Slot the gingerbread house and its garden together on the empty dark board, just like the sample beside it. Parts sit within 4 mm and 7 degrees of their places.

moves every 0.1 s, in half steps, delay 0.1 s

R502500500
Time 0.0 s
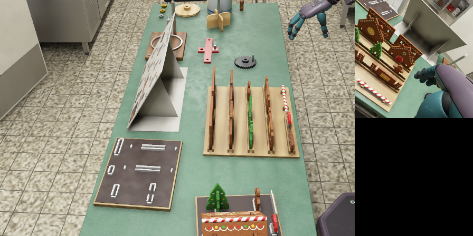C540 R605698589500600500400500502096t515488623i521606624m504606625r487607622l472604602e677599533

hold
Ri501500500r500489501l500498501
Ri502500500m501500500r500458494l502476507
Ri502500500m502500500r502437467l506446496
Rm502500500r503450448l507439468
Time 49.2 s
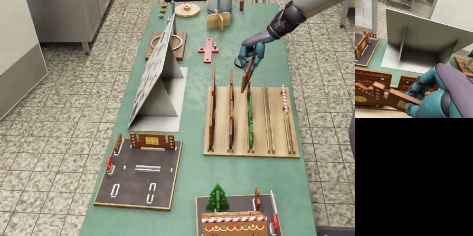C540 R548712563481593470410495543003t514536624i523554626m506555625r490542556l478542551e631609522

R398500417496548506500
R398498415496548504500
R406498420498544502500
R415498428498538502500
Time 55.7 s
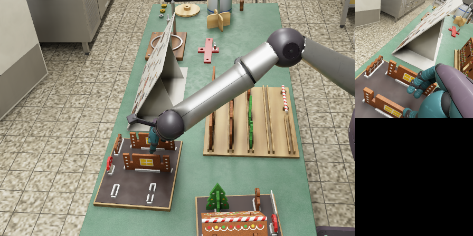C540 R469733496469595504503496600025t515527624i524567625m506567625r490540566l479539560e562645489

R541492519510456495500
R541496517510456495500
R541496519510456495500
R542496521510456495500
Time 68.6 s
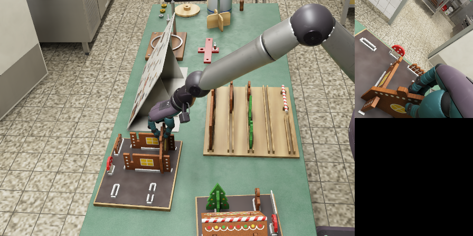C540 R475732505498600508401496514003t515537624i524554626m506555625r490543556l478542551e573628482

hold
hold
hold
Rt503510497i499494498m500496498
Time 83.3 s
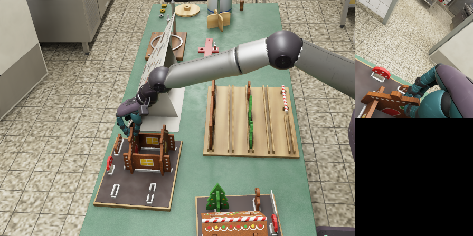C540 R450731509499600500403499523006t515533625i524553626m507555626r490543556l478542551e560649489

Rt500491499i500514500m500511500r500497503l501497503
Rt500497500i500510500r500498506l500498504
Rr500499504l501499506
Ri499500500r500500503l501499505
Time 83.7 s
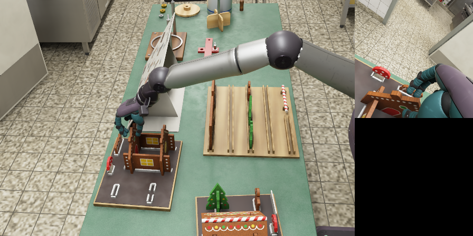C540 R450731509500600500403499523027t515525624i524567625m507567625r490540559l478540553e560649489

Rt500501500r500500502
R502486500r500500502l500500502
R502462500r500500502
R510430501r500500502l500500501
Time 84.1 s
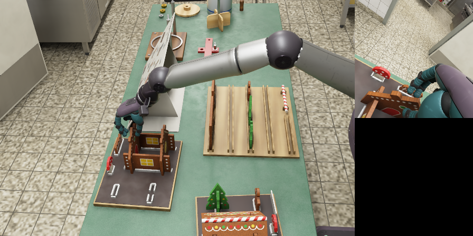C540 R450731509500600500403500523025t515527625i523567625m507567625r490540563l479539558e560649489

R524400504498498500500r500500502
R553400510494494498500
R585422516490490497500
R616456520487486493500
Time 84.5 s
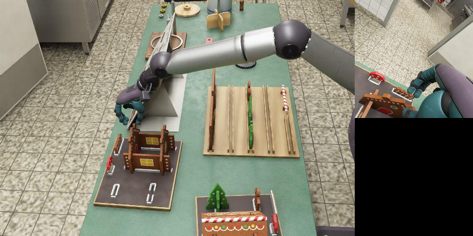C540 R454717509499600499402500522025t515527625i523567625m507567625r490540566l479539559e565640490

R632484521485484493500
R636500525485484493500
R637510533487486493500
R633514543490488495500
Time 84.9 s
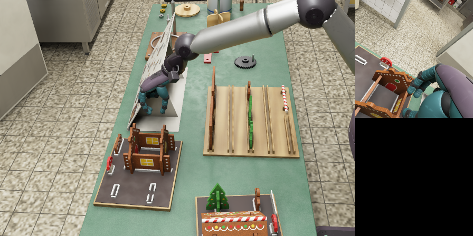C540 R475712513503600492401504513025t515527625i523567625m507567625r490540566l479539559e580624498

R628518554492490497500
R623520566494492498500
R617524576496494500500e570478555
R610526585500496504500
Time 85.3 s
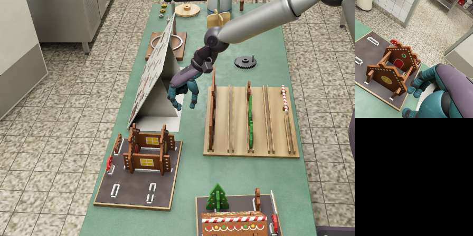C540 R497715521506599487400507507025t515527625i523567625m507567625r490540566l479539559e595616509

R604528589502498504500
R599528596504500506500
R593528600506502506500
R589530604507502508500
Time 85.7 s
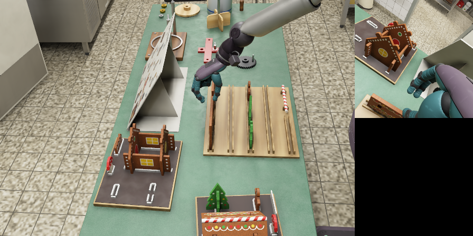C540 R516720536504599488400504505025t515527625i523567625m507567625r490540566l479539559e607614519

R587530604507502508500
R587532606509504507500
R587530604509504507500
R587532604509504509500
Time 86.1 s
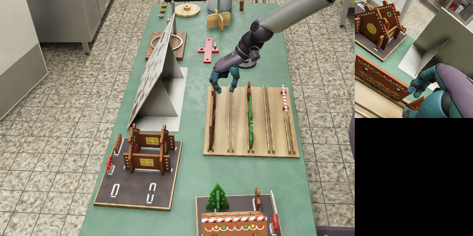C540 R531725555499600492400499507025t515527625i523567625m507567625r490540566l479539559e618616530

R585530604509502509500
R585530604509504509500
R583530605509504507500
R572532589507502508500
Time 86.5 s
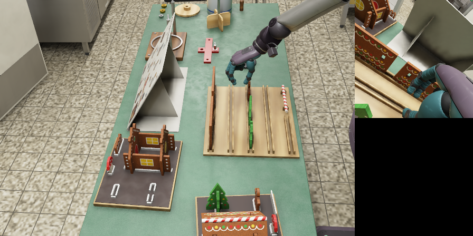C540 R546731573494600497401494509025t515527625i523567625m507567625r490540566l479539559e632622541

R552536565504502506500
R530532536
hold
R504506502502500500500
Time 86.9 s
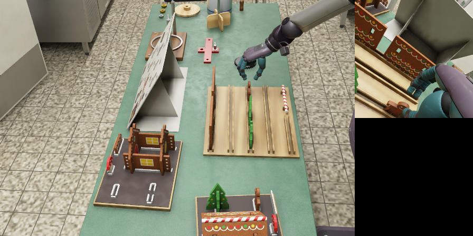C540 R556737586490599500401490510025t515527625i523567625m507567625r490540566l479539559e641630548

hold
hold
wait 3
R498498496
hold
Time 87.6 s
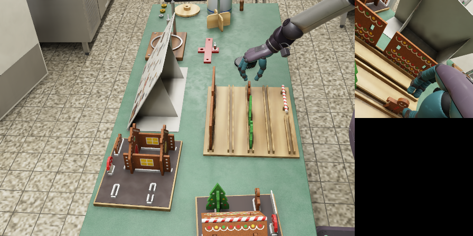C540 R556738587490599501401490510025t515527625i523567625m507567625r490540566l479539559e642630548

hold
hold
hold
R500514498t500506500i500495500m500495500
R500530496
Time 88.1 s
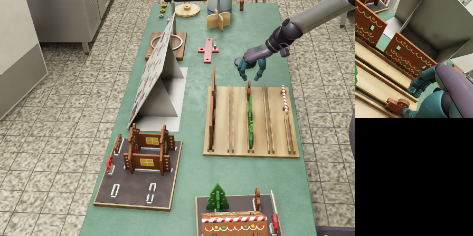C540 R556738587490599501401490510025t515527625i523567625m507567625r490540566l479539559e642630548

R498546496i500495500m500494500
R496550498t500505500i500494500m500494500
R496544498t500505500i500495500m500494500
R498534498t500505500i500494500m500494500
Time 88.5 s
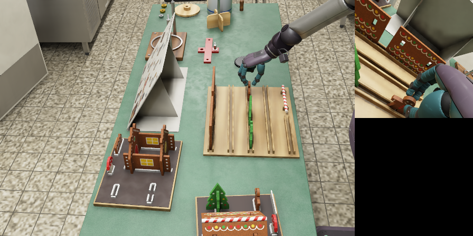C540 R555745587490599501401490510012t515533625i523560626m507560626r490540566l479539559e642635552

Rt500505500i500494500m500494500
Rt500500499m499499500
Rt500506498i500498499m499498498
Rt501511496i499497498m499496497r500501498l500501498
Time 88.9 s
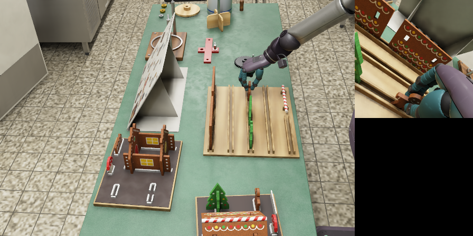C540 R555749587490599501401490510005t515535625i524555626m507556626r490540566l479539559e642638555

R500500498t501514495i499496497m500495497r500500497l501500497
Rt501513496i499495498r500500497l501501497
Ri499494498m500494498r500500497l501501498
Rt501511497r500500497l501500498
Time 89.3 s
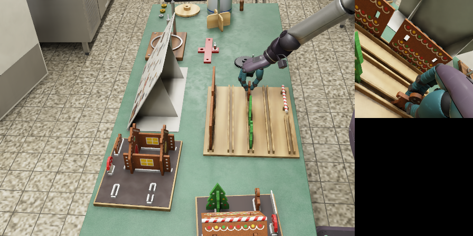C540 R555749587490599501401490510004t515537624i524556625m507556625r490540563l479539557e642639555

R502490498m499494497r500500497l500500498
R502480498
R502464498t501512496r500501497l500500498
R502454498
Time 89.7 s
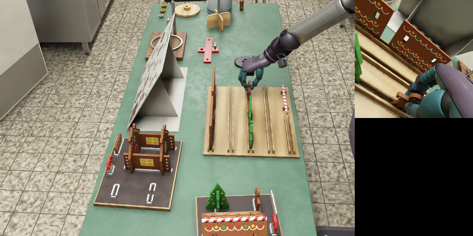C540 R555748587490599501401490510004t515537625i524556626m506555625r490540560l479540554e642638554

R500460498r500501498l500501498
R500478496
Rr500501498
hold
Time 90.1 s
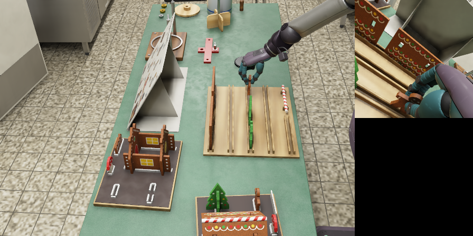C540 R555742587490599501401490510003t515537624i524556626m506556625r490541557l478541552e641633551

Rr499501499l500501499
R502494498
R502476498
R500450498
R498414496e489442449
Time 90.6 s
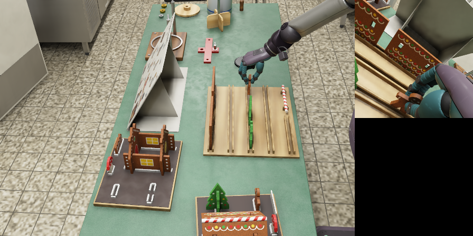C540 R555741587490599501401490510003t515537624i524556626m506556625r490542556l478542551e641632550

R495390488
R482382471
R464394448500500498500i498493497m500495498r500501500
R443424422
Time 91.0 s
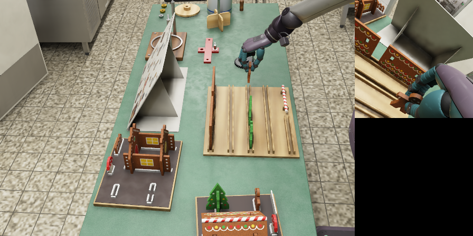C540 R554724585490599501401490510003t515537624i524556626m506556625r490542556l478542551e639621540

R429454403500500498500
R422478391500500498500
R420488389500500498500
R420492389500500498500
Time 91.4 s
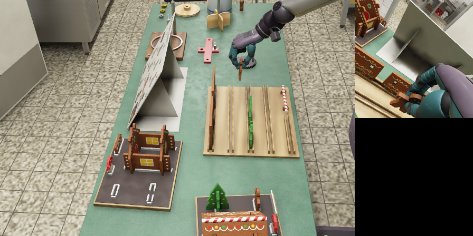C540 R542714570491600501401491510003t515537624i523555625m507556625r490543556l478542551e632613529

R420494389500500498500
R420494389500498498500
R420494389
R420492389502500498500
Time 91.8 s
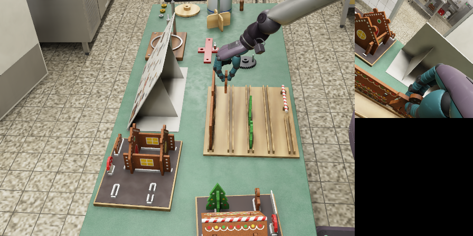C540 R528713551493600501401493510003t515537624i523555625m507556625r490543556l478542551e622610521

R420492389502500498500
R418490389502500498500
R420494389500500498500
R420492389500500498500
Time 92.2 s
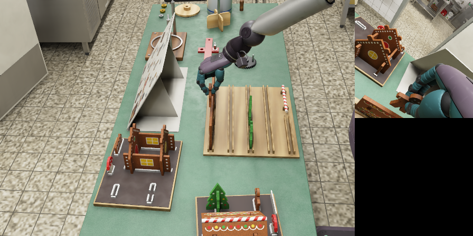C540 R513712532495600501401494509003t515537624i523555625m507556625r490543556l478542551e610608509

R420494389500500498500
R418492387
R418494389500498498500
R416496391
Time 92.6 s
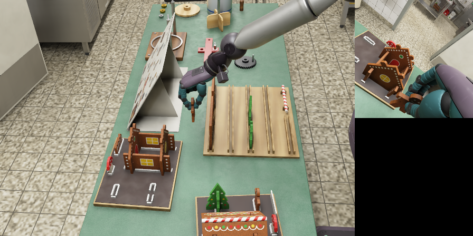C540 R499711513496600501401496510003t515537624i523555625m507556625r490543556l478542551e599610496

R415498396500500498500
R409502400
R405504404
R400510413
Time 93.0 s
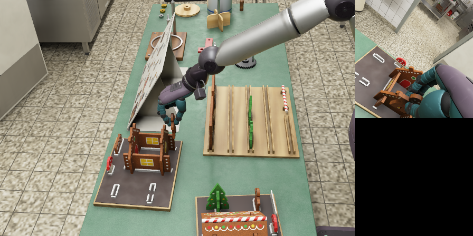C540 R483711495498600501400497509003t515537624i523555625m507556625r490543556l478542551e588615483

R394514421500502502500
R387520435500502504500
R384528446
R385536460498502506500
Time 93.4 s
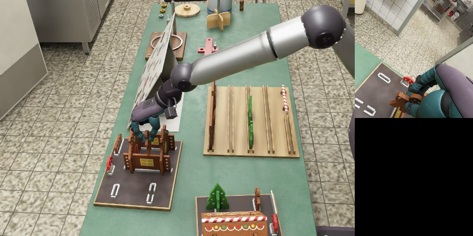C540 R464713481497600501401497510003t515537624i523555625m507556625r490543556l478542551e574627473

R390546469498502506500
R406560478498502506500
R427576483500502506500
R451588491
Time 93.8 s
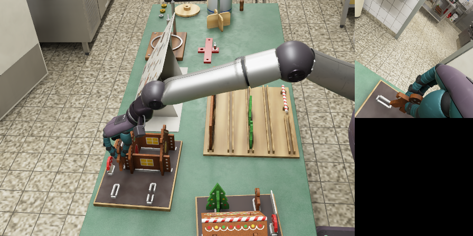C540 R444721474495600501401495511003t515537624i523555625m507556625r490543556l478542551e561649471

R474590496
R490582501
R498566502498500502500
R502542502
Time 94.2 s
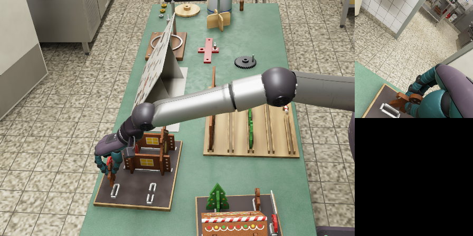C540 R437737472494600502401494511003t515537624i523555625m507556625r490543556l478542551e555665471

hold
hold
hold
hold
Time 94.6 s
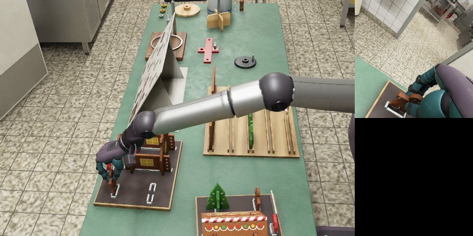C540 R437742472493600501401493512003t515537624i523555625m507556625r490543556l478542551e554668471

hold
hold
R504498506
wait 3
R502498502504504498500
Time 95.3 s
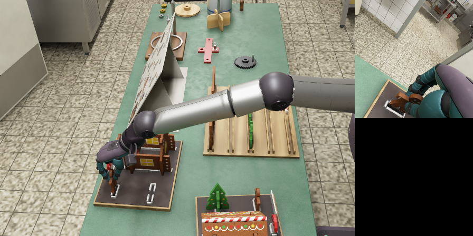C540 R437743473493600501401493512003t515537624i523555625m507556625r490543556l478542551e554668471

R502502502506508496500
R504508500
R504512500504504498500
R504512502
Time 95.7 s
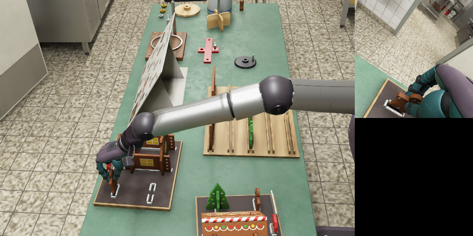C540 R437743473495600503401495515003t515537624i523555625m507556625r490543556l478542551e554670470

R502514502
R502516502
R502514502
R504508504
